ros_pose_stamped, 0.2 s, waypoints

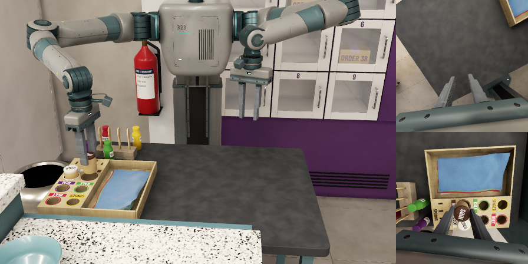R 665 -333 108, 0 1 -100, 96 -26 -1, 44. L 529 185 199, 1 -1 -100, -43 -91 0, 38. Base. Camera 1843 41 731, -91 -2 -41, -2 100 -1
right_pose: {position: {x: 0.6649, y: -0.3335, z: 0.1076}, orientation: {x: -0.795, y: -0.607, z: -0.001, w: 0.005}}
right_gripper: {position: 0.0444}
left_pose: {position: {x: 0.5289, y: 0.1853, z: 0.1988}, orientation: {x: 0.976, y: -0.218, z: 0.005, w: 0.002}}
left_gripper: {position: 0.0384}
base: {forward: 0.0000, left: 0.0000, turn_left: 0.000}

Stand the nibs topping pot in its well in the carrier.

right_pose: {position: {x: 0.6704, y: -0.3374, z: 0.0946}, orientation: {x: -0.795, y: -0.607, z: -0.004, w: 0.001}}
right_gripper: {position: 0.0417}
left_pose: {position: {x: 0.5289, y: 0.1852, z: 0.1990}, orientation: {x: 0.976, y: -0.218, z: 0.005, w: 0.002}}
base: {forward: -0.0001, left: 0.0000, turn_left: 0.000}
